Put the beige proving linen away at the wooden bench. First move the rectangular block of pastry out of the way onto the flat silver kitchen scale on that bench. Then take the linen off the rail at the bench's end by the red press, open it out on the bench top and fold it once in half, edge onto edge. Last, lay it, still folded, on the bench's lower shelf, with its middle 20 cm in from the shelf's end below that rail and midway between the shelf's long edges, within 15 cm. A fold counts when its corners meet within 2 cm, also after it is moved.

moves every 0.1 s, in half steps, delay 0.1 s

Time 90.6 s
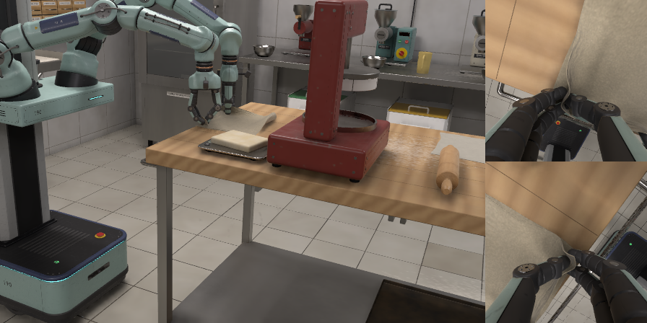C520 R472620703504600500400504494000t500496675i515511675m485508680e383535717 L491620747501600499502499400000t500508678i515493679m485494679e412514767

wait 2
R497508499t500513493i500498499m500483492 Lt500481489i500513493m500515492
R496508500499500503500t500492499i500512502m500504497 L497506503503500501500t500503497i500493499m500493498
R493508498500500504500t500468502i500525504m500525499 L498506505505500502500t500526499i500473500m500471499
R491506499498500507500t500461502i500525503m500533499 L498506505507500502500t500533500i500467501m500465500
R492502501498500507500t500464501i500523501m500533500 L499504503506500500500t500533501i500473500m500471500
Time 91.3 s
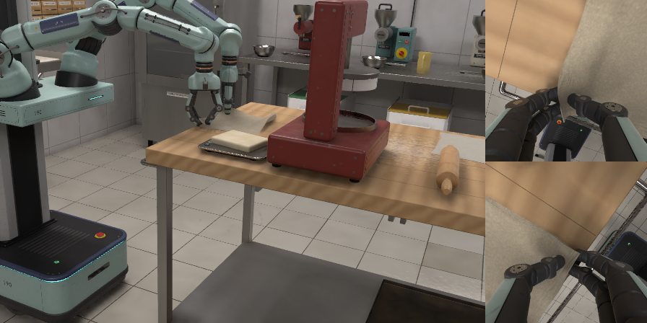C520 R470620703501600500400501494033t500472677i515531678m485525678e383536717 L491620748500600502502502400030t500525676i515472679m485473679e412515766

R490504502500500506500t500473499i500515500m500528499 L498504501506500500500t500531499i500483499m500483499
R491504499500500506500t500481498i500508500m500510499 L500506504t500525499
R493502498500500506500t500487499m500501500 L500506504507500502500t500519499i500496500m500496500
R494502500500500506500t500493500 L500504506t500511500
R494502500t500498501 L499506503506500500500t500505500
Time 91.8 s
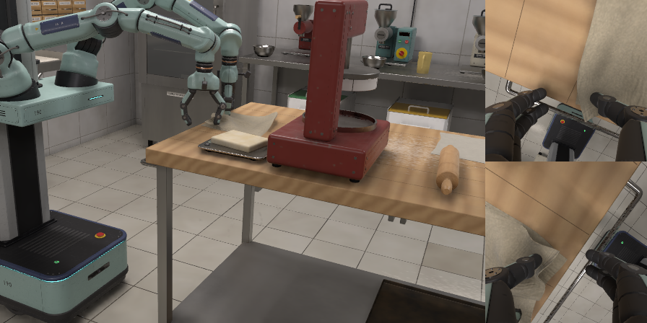C520 R468620703496600500400496495079t500444675i515545678m485546678e384538716 L491620750500600506502506400079t500557675i515455678m485456678e412515764

R494502500500500504500t500501501 L500506504t500501501
R494504500t500504501 L500506504504500500500t500497502
R494504500t500507501 L500506504t500494502
R492504501500500504500t500509501 L498506507t500492502
R492504501t500509501 L499508509505500502500t500490501
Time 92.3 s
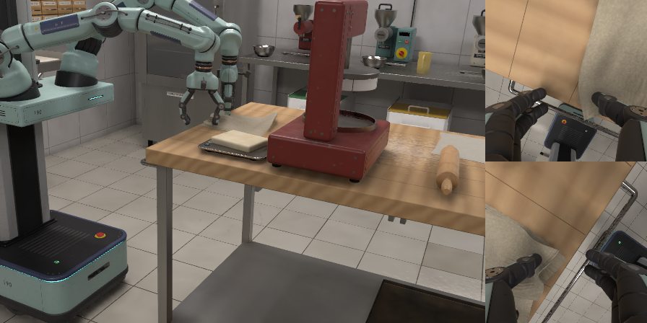C520 R467620703495600499400495495075t500447676i515545678m485545678e384537717 L491619751500600507502507400078t500556676i515455678m485456678e411515764

R492504501t500508501 L499508509t500490501
R492504501501500504500t500508500 L499508509t500490501
R492504501500500506500 L497508510t500491501
R494504500t500505500 L499508509506500500500t500492500
R491504499 L499508509
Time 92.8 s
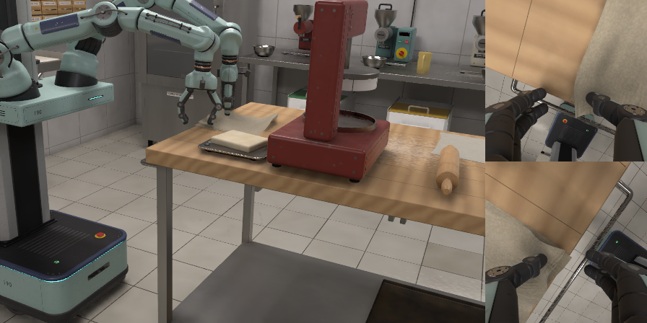C520 R465620703493600499400493495067t500455677i515545678m485545678e383537717 L491619752500600508502508400068t500546677i515455678m485456678e411514765

R491506499 L500508511
R492504501t500502500 L498508511503500501500
R490504502t500501500 L498508511
R490504502 L498508511t500498500
R492504501 L500508511
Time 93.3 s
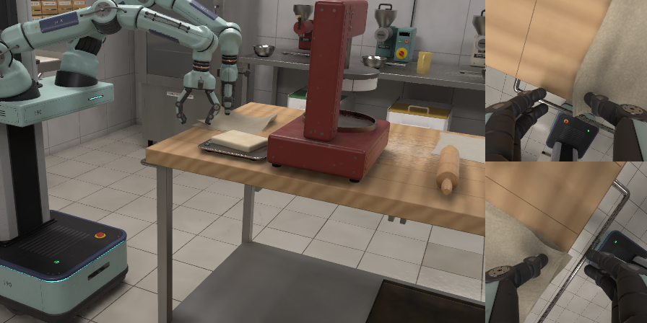C520 R463620703493600499400493495066t500456677i515545678m485545678e382534718 L491619755500600508502508400066t500544677i515455678m485456678e411514766

R492504501t500501500 L499508509503500501500t500499500
R494504500t500499500 L499508509
R494504500 L498508507502500499500
L500508504t500499499
Lt500499499
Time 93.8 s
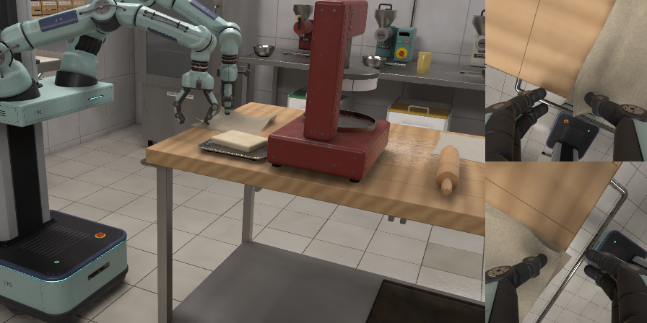C520 R462620703492600499400492495068t500454677i515545678m485545678e382533719 L491619756501600508502508400067t500545677i515455678m485456678e411513766

L501506502503498501500t500499500
Lt500499500
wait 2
R500502500 L501504502
R500498500 L501500502t500500501
R500492500500498500500 L500494500
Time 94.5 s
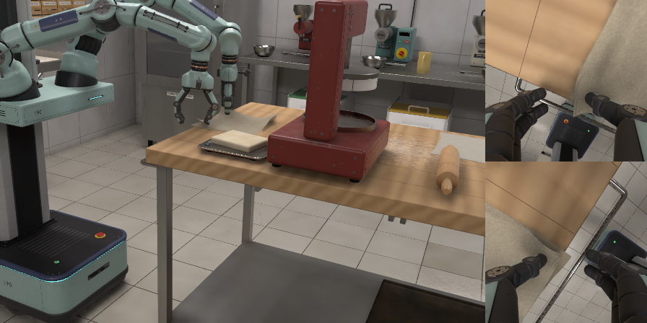C520 R462619702492600499400492495068t500454677i515545678m485545678e382533719 L491619756500600508502508400068t500546676i515455678m485456678e411513766

R502488499502494499500 L501488497
R504486499501488497500 L502486495500498500500
R507488495501484497500 L503488492498498501500
R510492494500476496500t500499500 L505492492498496501500
R512496493500470496500 L507494491497494499500
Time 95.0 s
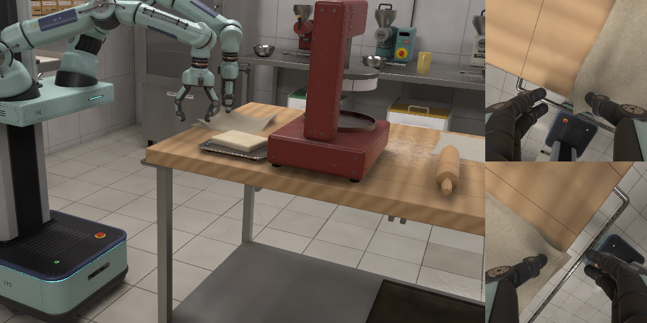C520 R463617702494600499402494482068t500455677i515545678m485545678e381531718 L491616755500600508504508400068t500545677i515455678m485456678e411513766

R512496493501470497500 L505496492496494500500t500501500
R510496494501474497500 L505498492
R507498497499482498500 L504500494498496501500
R506498498499488498500 L502500495
hold
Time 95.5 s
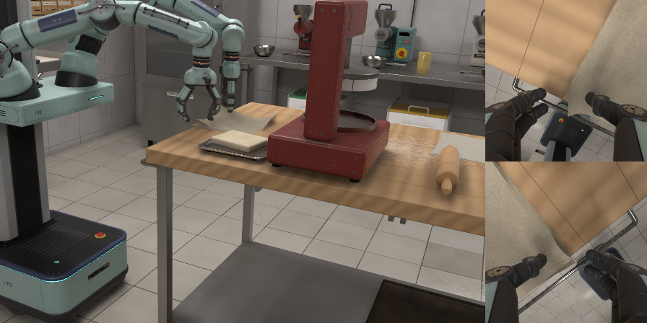C520 R466616700497600499408496462068t500454677i515545678m485545678e382532715 L493616753499600505508506400068t500546677i515455678m485456678e412514766

R499500498500498500500
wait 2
R500500500
Rt500504500i500496500m500497500 L498500501500496500500t500496500i500503500m500503500
R497502499t500503500i500498500m500498500 L494500502500490500500t500497499i500502500m500502500
R497502497t500510498i500493499m500493499 L488502502500482500500t500490498i500507499m500507499
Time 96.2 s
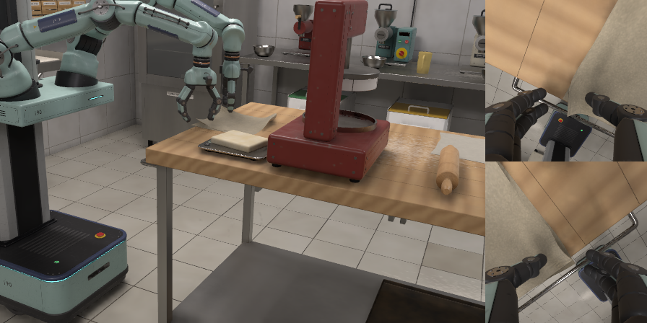C520 R466616700497600498408496461065t500455677i515543678m485544678e382531715 L493616753499600505510505401066t500544677i515456678m485457678e412514766

R495502498501498502500t500502500i500498500m500498500 L481504505500472500500t500498500i500502500m500502500
R494504496t500504500i500496500m500497500 L478506504500466500500t500495500i500504500m500504500
R494506496498498501500t500497501i500501501m500500501 L478504504500466500500t500503501i500500501m500499501
R495508498498498501500i500501500 L482508503500472500500m500499500
R497512499 L488514502497482499500i500499500
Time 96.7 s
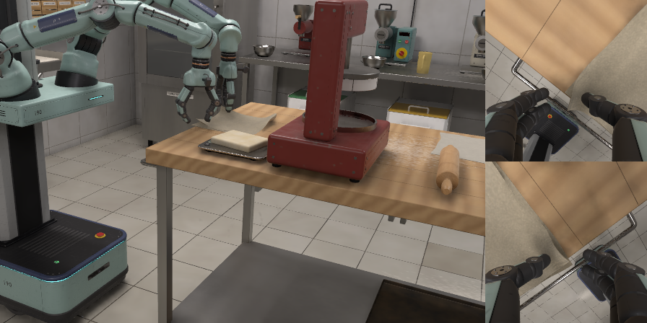C520 R465617699496600498408495460058t500460677i515540678m485540678e381531716 L488617754498600505536505407057t500540677i515460678m485460678e409511764

R499516498 L494518500497490499500
R500514500502500499500 L498514501
R501508502t500501500i500499500m500499500 L499508498t500499500i500501500
R504504500500500500500t500505499i500497499m500496499 L500504496t500496500i500503500m500503500
R507502502t500501500i500499500m500498500 L502504495503500501500t500499500i500501500m500501500
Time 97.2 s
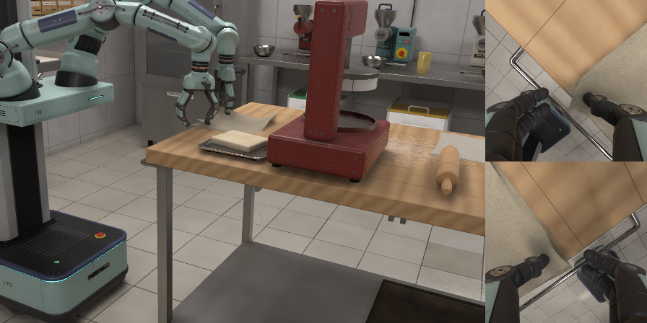C520 R464620699496600499409496460059t500459677i515540678m485540678e382532715 L487620754499600503542503409059t500541677i515460678m485459678e409512764

R505502502499500503500t500503500i500496500m500496500 L502504495t500497500i500504500m500504500
R505500502499500503500t500504500i500496500m500495500 L502504495t500496500i500505500m500505500
R506502504499500503500i500496500 L502504495t500496500i500505500
R506502504499500503500t500504500i500496500m500495500 L502504495503502501500t500496500i500505500m500505500
R505502502499500503500t500504500i500496500 L502504495t500496500i500504500m500505500
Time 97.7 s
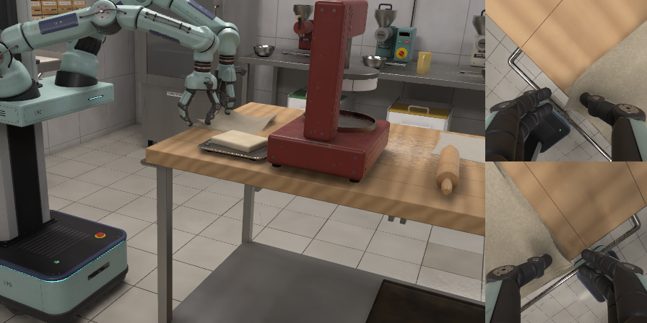C520 R466620700494600498409494460047t500465676i515535678m485534678e384537714 L487620752498600504542504409047t500535676i515466678m485465678e409513762

R505502502499500503500t500504500i500496500m500495500 L502504493503500503500t500496500i500505500m500505500
R505502502t500504500i500496500 L502504495503500503500t500496500i500504500m500505500
R505502502t500504500i500496500m500495500 L502504495t500496500i500505500m500505500
R504502500t500504500i500496500 L500504496504500500500t500496501i500504500m500504500
R504502500i500496500m500495500 L500504496505500502500t500496499i500504499m500504499
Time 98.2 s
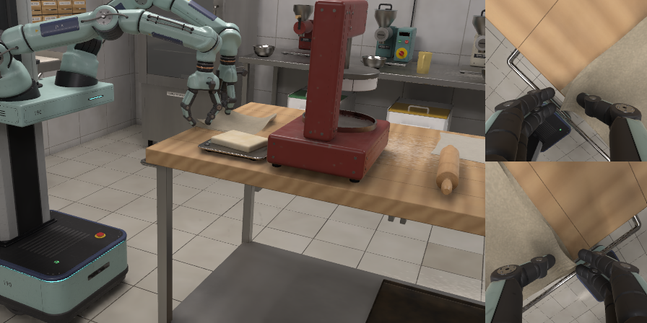C520 R468620701493600497409493460035t500470676i515529678m485527678e385541713 L488620751497600505542506409034t500529676i515472678m485472678e410515761

R504502500t500503500i500496500 L502504495t500500501i500501500m500501500
R505500502t500503501i500496501m500495500 L502502495t500498500i500504500m500503500
R505498502500500500500t500503501i500496501 L502500495t500497501m500504500
R505496502t500504500i500496500m500495500 L502498495t500497501i500505500m500504500
R505496502501500497500t500505500i500494500 L502496495t500497500i500505500m500504500
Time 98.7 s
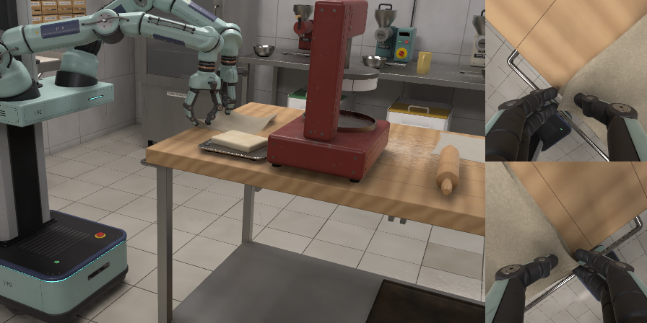C520 R469620701493600497409493460024t500475677i515524678m485521678e386543712 L489620749496600507542508410024t500524676i515477678m485477678e410517760

R505494502t500505500i500494500m500495500 L502494495t500496500i500505500m500504500
R505492502501500497500t500504500i500495500m500495500 L502494495499500498500t500496500i500505500m500504500
R504496500501500497500t500504500i500494500m500495500 L502496495497500497500t500496500i500505500m500504500
R505498502502500495500t500504500i500494500m500495500 L502498495495500498500t500496500i500505500m500504500
R504498505t500504500i500494500m500495500 L500498496t500496500i500505500m500504500
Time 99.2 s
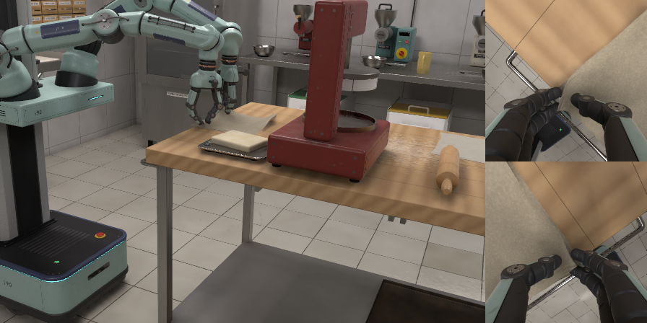C520 R470619701495600498409495460010t500482676i515516678m485514678e385541712 L489619748498600506542506409013t500519676i515484678m485482678e410516760

R503496503500500496500t500504500i500494500m500495500 L501498497496500500500t500496500i500505500m500504500
R504500500502500495500t500504500i500494500m500495500 L502498495495500498500t500496500i500505500m500504500
Rt500504500i500494500m500495500 L501500497495500498500t500496500i500505500m500504500
R503500501502500495500t500505500i500493499m500494500 L501500497495500498500t500496500i500505500m500504500
R503498501502500495500t500503500m500493500 L502498499495500498500t500495500i500506500m500504500
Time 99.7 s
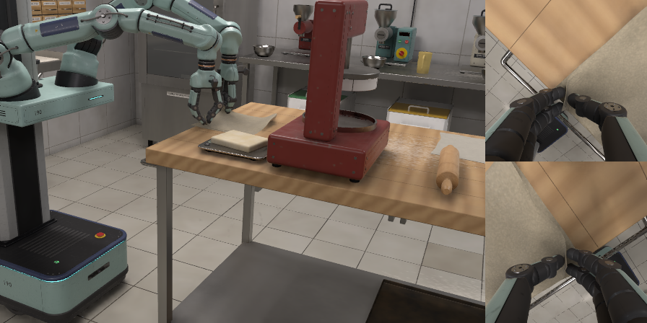C520 R471618702499600500409499460001t500486677i515509679m485509679e384538713 L490618747499600502542502409001t500513677i515491678m485488678e410515762

R501496502502500495500t500508497i500492497m500493497 L500496500495500498500t500495500i500506500m500505500
R502494499502500495500t500517492i500485493m500486493 L502494499495500498500t500494500m500505500
R506488498503500492500t500525488i500479490m500481490 L504490499492500495500t500499499m500506500
R507484495506500487500t500525488 L507484497486500492500i500504498m500506499
R509480496506500483500 L509478496482500492500t500491496i500509496m500505497
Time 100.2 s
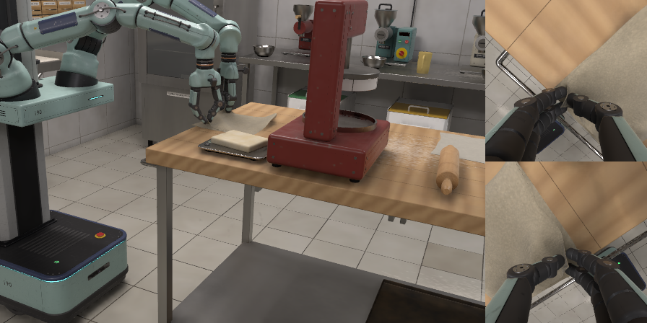C520 R473617702505600503409506460000t500487677i515508680m485507679e382531714 L491617746502600495542495409000t500512678i515493680m485493679e409510765

R509478496508500482500 L512476498482500492500t500482493i500514494m500509495
R509482496507500484500 L511482500484500493500t500475488i500518491m500514492
R505488496505500490500 L506488500487500494500t500476488i500519491m500515493
R504492499502500493500 L504492499492500497500
Li500520490
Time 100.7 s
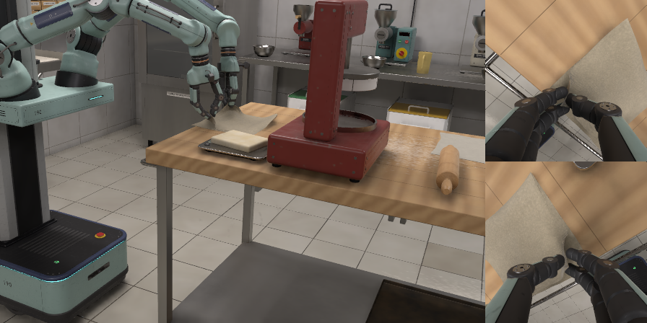C520 R475612701518598508410520460000t500487677i515509680m485507679e378522713 L493612745509598482541480411000t500508677i515494679m485496677e408505772

hold
hold
hold
R501492497505504496500 L506494498496500500500
R504484494507508491500 L511484496489498498500
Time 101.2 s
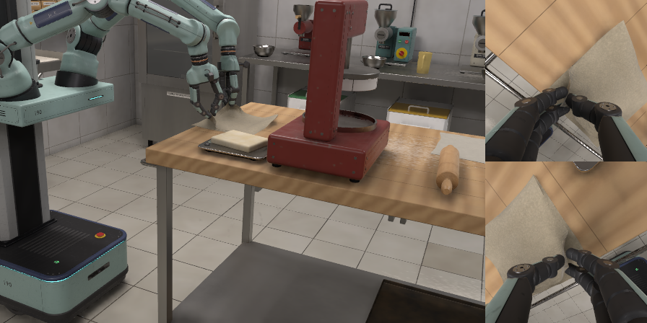C520 R475612701520598509410522462000t500487677i515509680m485507679e377521712 L494611745509598480541478411000t500508677i515494679m485496677e409505773

R510472487512514482500 L521470494480496497500
R514462486517520476500e471452486 L531460490471496496500
R517452483520524473500 L535456486464494495500
R517450483521526471500 L538452483462492495500
R521448481523526472500m500481491 L538448483463488499500
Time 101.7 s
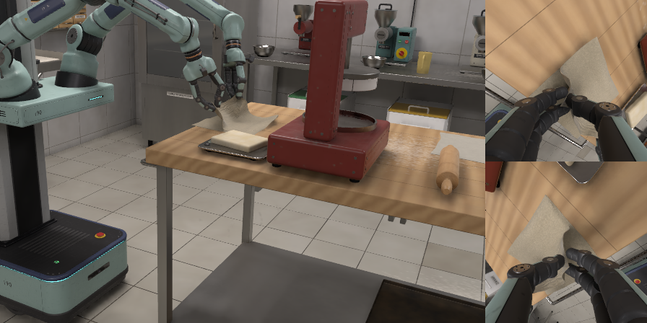C520 R480601698542589517412545483000t500487677i515509680m485507679e370508707 L502601741513589456544455422000t500508677i515494679m485496677e412504785

R523450481527526475500 L540446482465484503500
R524450480528526478500 L540450480464478506500
R523452481527524481500 L536452482467476509500
R511464489522518485500 L523462487475482508500m500512494
R497480499513512491500 L509478495484490504500
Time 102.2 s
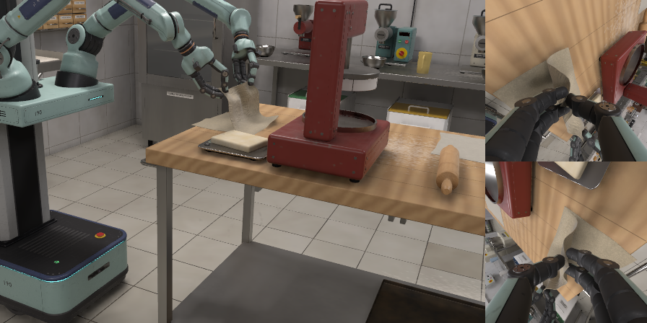C520 R486589693562574525422561514000t500487677i515509680m485507679e364501697 L511588736518574436559439446000t500508677i515494679m485497677e415506793

R480500510500502500500 L488500507497498499500
R466516522490494506500 L472516517509506496500
R458526525485488510500 L463526521519512495500
R461532521482484515500 L462534519524516495500
R467538519480482521500 L468538517526518496500
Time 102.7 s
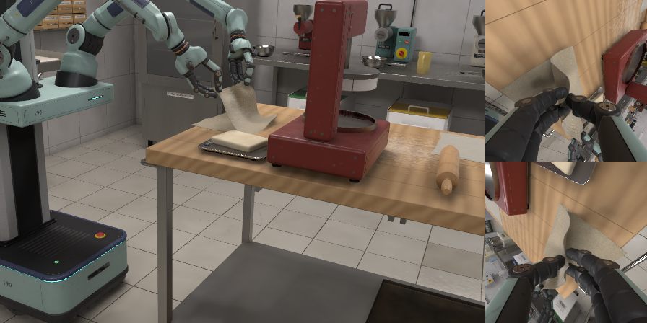C520 R477593698557579522418557505000t500487677i515509680m485507679e361497701 L504592740517579442553443438000t500508677i515494679m485497677e412502793

R473540519478480521500 L472542515529520497500
R478540515478478521500 L475542512531522497500
R479540512479478523500 L474542510533520496500
R484538513480482525500 L478540509532518499500
R485536512482486526500 L481536507531514503500
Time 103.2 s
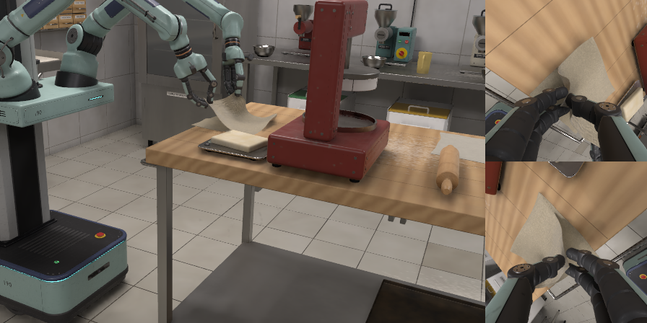C520 R471604701536592514410538479000t500487677i515509680m485507679e367505712 L497604744511592462539461416000t500508677i515494679m485497677e410503784

R489534511484488525500 L485534506530510506500
R490532508486490525500 L484532502530506506500
R490528508488492524500 L485530501527504504500
R493526509492494523500 L488526502524504506500
R496520506494496517500 L491520504519504505500
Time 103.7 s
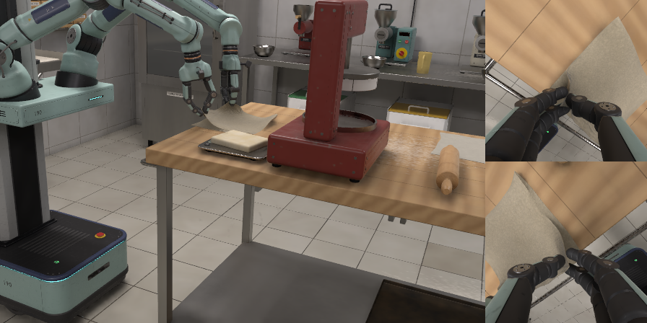C520 R467612704514599505406515468000t500487677i515509680m485507679e375518718 L493612746505599486534485407000t500508677i515494679m485497677e410508771

R497514503494496511500 L494514500512502504500
R496506501
L498502501502500499500
hold
hold
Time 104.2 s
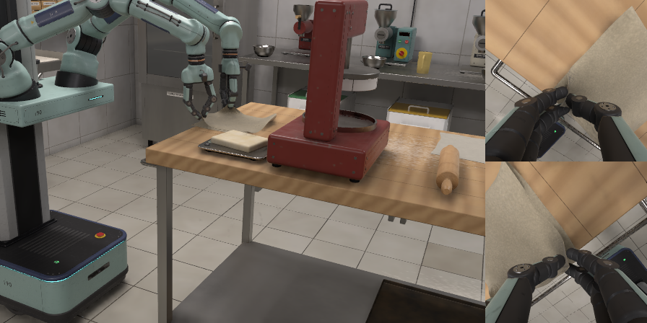C520 R467614704509600503406509466000t500487677i515509680m485507679e377522719 L493614746503600492534491406000t500508677i515494679m485497677e410510768

hold
R500502500500500504500 L500502500503500501500
R500506500498500507500 L499506498505500502500
R502512499497500510500 L499512496510500505500
R502514499496500512500 L499514496515500505500
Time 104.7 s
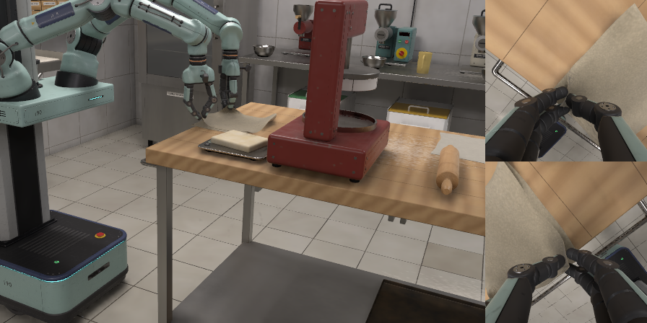C520 R467615704504600501406505466000t500487677i515509680m485507679e379526719 L492616746502600495534495406000t500508677i515494679m485497677e411513766

R503516497495500515500 L500518496517500506500
R501518497494500517500 L500520496517500506500
R502518499495500515500 L499518498513500506500
R501514502496500512500 L499514498510500505500
R498510501 L497512499508500503500
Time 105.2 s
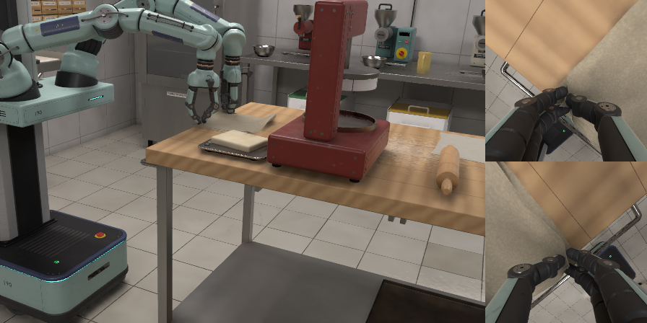C520 R467619704492600497406491466000t500487677i515509680m485506678e385542714 L492619745497600508534509406000t500508676i515494679m485497676e413521760

R500512500500500504500t500523489i500479490m500483492 L499512498505500502500t500480489i500519490m500511494
Rt500510494i500491494m500496497 L499510503t500493494i500505495m500499498
R497510499499500503500t500486499i500516498m500518500 Lt500519500i500483499m500476502
R497508499t500471500i500526498m500535500 L498508507t500536501i500466500m500467503
Rt500470501i500527499m500532500 L497504508503500501500t500536502i500467500m500469502
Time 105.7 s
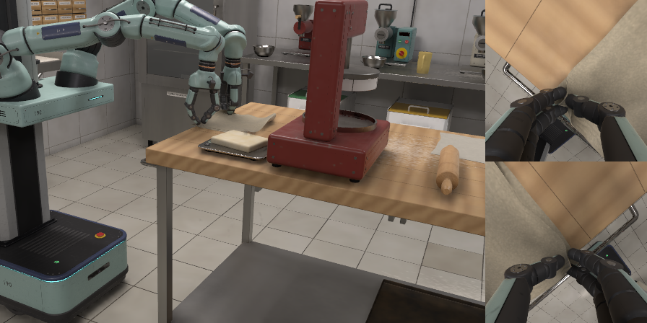C520 R467620704489599496406489467018t500480675i515521678m485520678e386545713 L492620746496599511534511407016t500518674i515480678m485479678e413523759

R498504501501500502500t500466501i500523500m500524500 L498504505t500536502i500477500m500475500
R497508499t500474500i500514500 L497508503t500528500i500488499m500486499
R497508499499500503500t500478499 L498508505t500524500i500494500m500493500
R496508500t500484500i500503500 L498510505t500518500
R493508498 L498510505t500512501
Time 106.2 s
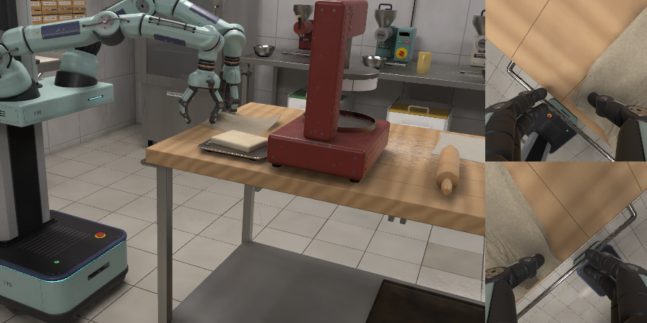C520 R466619704489599496406489466075t500446675i515544678m485544678e386544714 L492619748496599511534511407075t500553675i515456678m485455678e413521760

R492508497t500494501 L497508503t500507501
R493508498t500498502 L497508503t500504502
R493508498t500501502 L498510505t500501502
R492508497t500504502 L498510505t500498502
R490508497t500506501 L497510508t500496502
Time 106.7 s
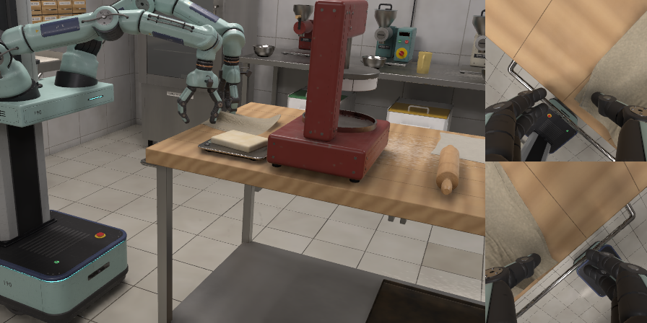C520 R465619703490599496406489466079t500443677i515544678m485544678e384540715 L491619749497599510534510407079t500557676i515456678m485455678e412520760

R490510495t500509501 L497510508t500494501
R490510497t500510500 L495510510t500491501
R490508497t500510500 L495510510t500490500
R490508497t500509500 L496510512t500490500
R490508497t500507500 L496510512t500490500
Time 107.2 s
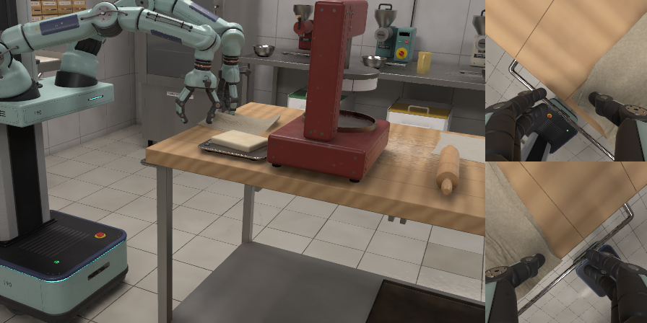C520 R463619703490599496406489466069t500452677i515544678m485544678e383537717 L491619750497599510534510406072t500550677i515456678m485455678e412519761

R490508497t500506500 L496508512t500492500
R490508497501500502500 L496508512t500493500
R488506496t500503500 L498508511503500501500
R488506496 L498508511
R490506497t500501500 L496508512
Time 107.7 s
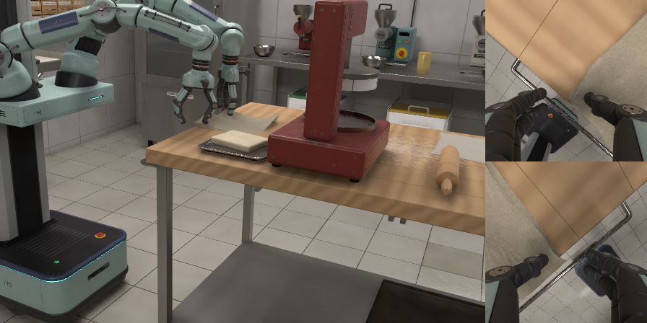C520 R461619702490599497406489466065t500457677i515544678m485544678e382533718 L490619752497599510534510406065t500543677i515456678m485455678e411517761

R491506499500500500500t500500499 L496508512503500501500t500499500
R490506497t500499500 L495508510500500500500
L497508510
R495504498 L498506507t500500499
hold
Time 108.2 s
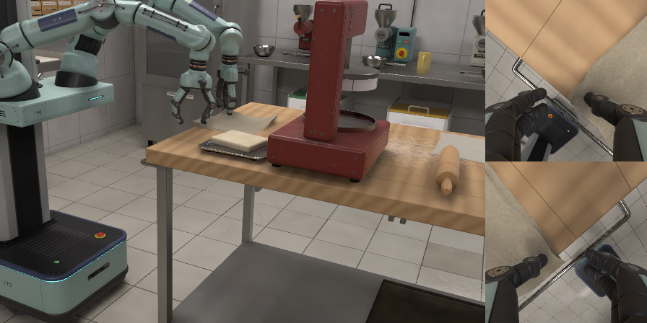C520 R460619702491600497406490466067t500455676i515544678m485544678e381531719 L489619753497600508534509406066t500544677i515456678m485455678e411516763

Rt500500501
Lt500499500
Lt500500501
Rt500500499
R498504501 L500502504
R498498501 L499498503
R502492499498498501500 L501494502503504501500
R504486499500494500500 L504488499503510501500
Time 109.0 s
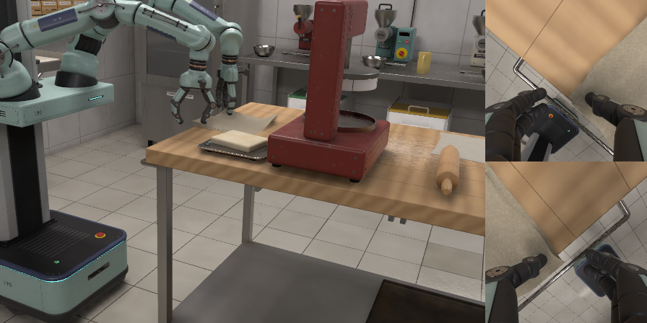C520 R460619701490599497406490466067t500454676i515544678m485544678e381530719 L489619754497600509533510406068t500546677i515456678m485455678e411516762

R511488500500490500500t500500501 L508488493500518500500t500501500
R517494500502486499500 L511492489498526501500
R519500499502482499500 L512498487498530501500
R519502499501482497500 L512502487497532499500
R515508501499486498500 L508506488497528499500
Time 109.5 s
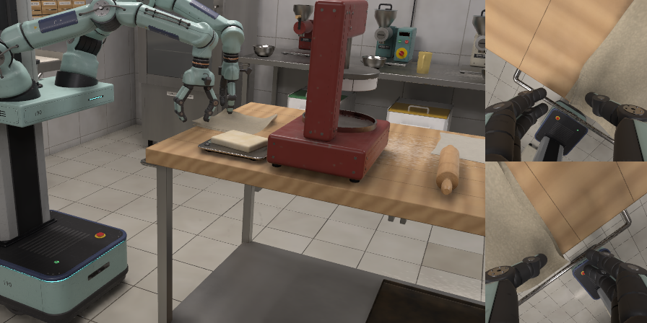C520 R463617701491600496411491455067t500454677i515544678m485544678e382534716 L492617752498600509513510401068t500546677i515456678m485455678e412516764

R511512500499490498500 L506512493499518498500
R506514500500494500500 L505514496500510500500
R502512499 L501512497
R498508501500498500500 L498506501
R494504502 L491506505500498500500
